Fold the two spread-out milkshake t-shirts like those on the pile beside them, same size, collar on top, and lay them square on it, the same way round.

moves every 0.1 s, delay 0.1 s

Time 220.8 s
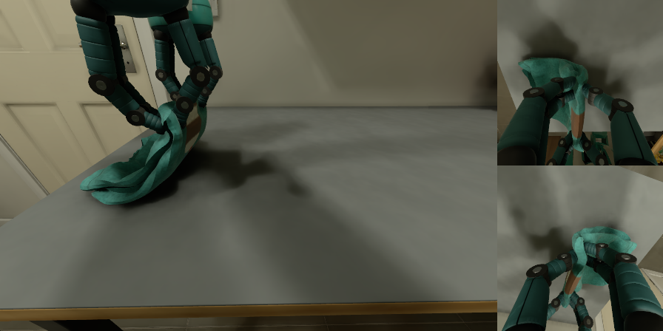C531 R475511298504600508406506468002t500491645i512511645m488510647e533408282 L473511329505600499600495501004t500509645i512487646m488488646e406448296 E500532

R482475500500499495500 L480476501499498495500
R484476500500498495500 L481477501500498495500
R486477500500498495500 L484478500500498496500
R490478501501498495500 L487478501500498496500
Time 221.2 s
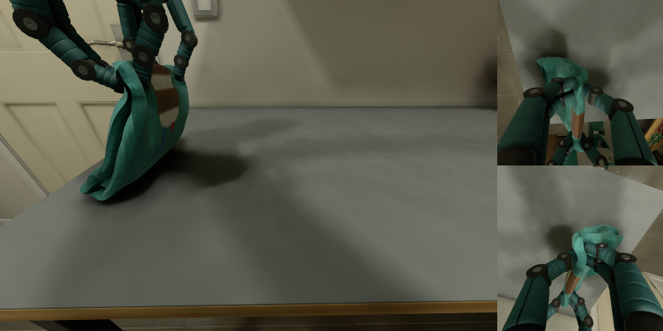C531 R468501298511599508407513466002t500491645i512511645m488510647e527408279 L465500329512599499599488504004t500509645i512487646m488488646e397445290 E500532

R493479501501497495500 L491478502501497495500e488490489
R497479501501496495500 L494479501501496495500
R501479501501496495500 L496480501500495495500
R503478502501494495500 L496479502500494495500
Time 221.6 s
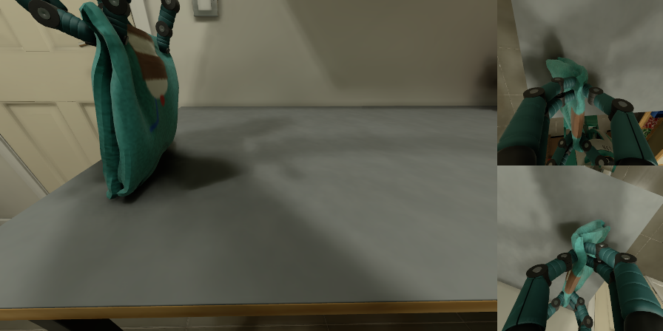C531 R465491299518598510410520462002t500491645i512511645m488510647e523407276 L461491330519598501598481508004t500509645i512488646m488489646e391441285 E500532

R505479503501492494500e501497498 L496479501501492494500
R506479504501490494500e504500503 L495478501502490494500
R506480503501489494500e506502506 L495479501501489495500
R507481504502489495500e507502506 L495481501501488495500
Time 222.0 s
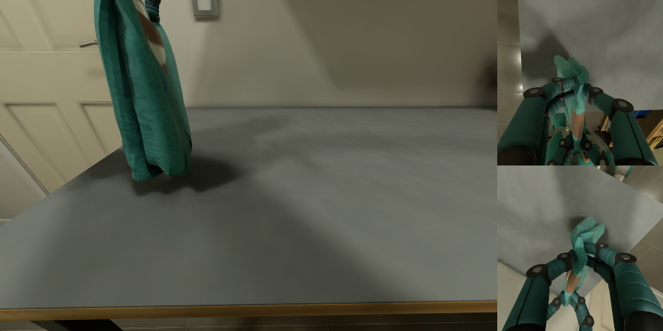C531 R468482300524596514418528451002t500491645i512511645m488510647e523405275 L460482330527596505594473520004t500509645i512488646m488489646e388439282 E500532

R508482505502488495500m500478489e508502506 L495482501502488495500
R508484505502487495500e508502506 L495484500502488495500
R507486505502488496500e507499503 L495486500502488496500
R507489506502489496500 L495489500502488496500
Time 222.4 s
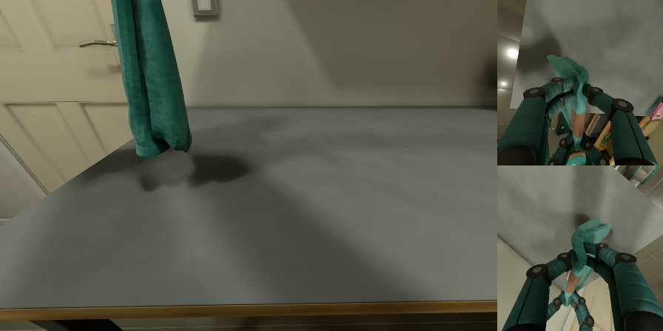C531 R471474302528594521430535438002t500491645i512510645m488510647e527406277 L458474331532594513587465536004t500509645i512488646m488489646e384436277 E500532

R508491506502489496500 L496491500502488497500
R508492506502488497500 L498493501501488497500
R509493506502489498500 L500494501501489497500
R512494507502489498500e515498505 L502494501502489498500
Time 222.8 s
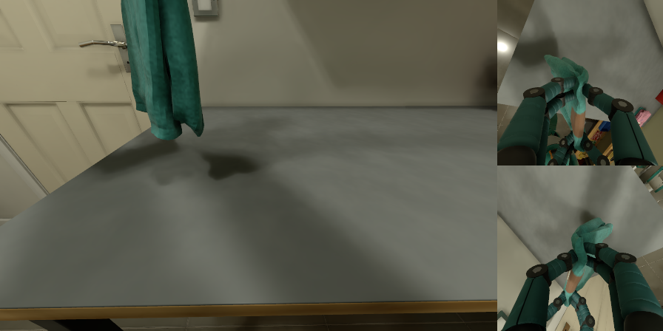C531 R474470305528592529443540428002t500491645i512510645m488510647e530404277 L457470331534592521578460549003t500509645i512488646m488489646e381435273 E500532

R513494508502489497500e518503510 L503494500502489498500
R514495509502489498500 L505495500502489498500
R515496509502489498500 L505496501501489498500
R516495509502489498500 L507495501501489499500
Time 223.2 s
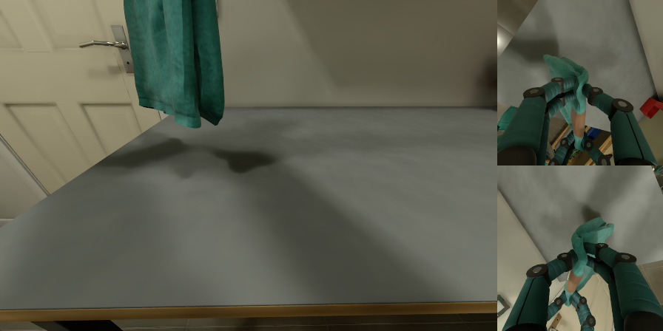C531 R480468309525590536457544421001t500491645i512510645m488510647e538405280 L458468331532590529567457560003t500509645i512488646m488489646e381433272 E500532

R517495509501489498500 L509495500502489499500
R519496510501489499500 L510496501502488499500
R519497511502489499500 L511497501502488499500
R519497511502489499500 L512497501502489499500
